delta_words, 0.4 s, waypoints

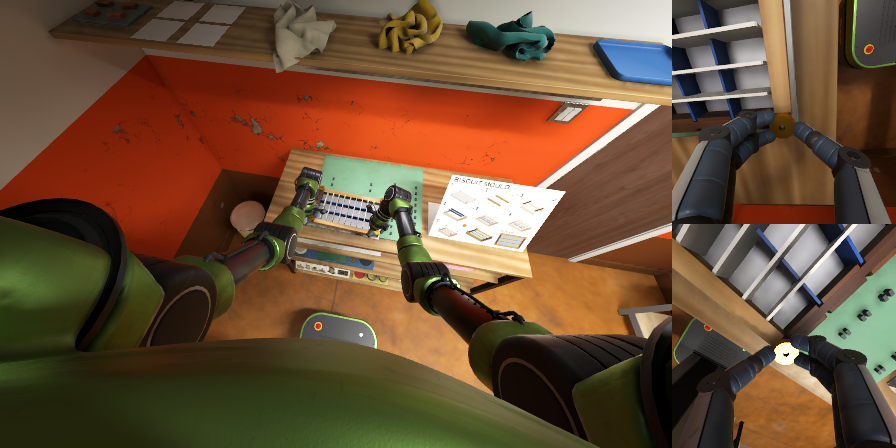R 182 906 428, 7 100 5, 81 -9 58, 16, tips 0 -17 144, 12 15 146, -12 17 147. L -116 906 501, 4 100 9, -42 9 -90, 18, tips 0 18 145, 12 -18 146, -12 -16 146. Base. Camera 1789, 0 89 46, 100 0 0

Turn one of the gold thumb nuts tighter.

R right 0 tipaway 0 close 15t500519492i500487494m500480491 L up 1 away 1 cw 27 close 18t500476488i500522491m500515493 B500500500
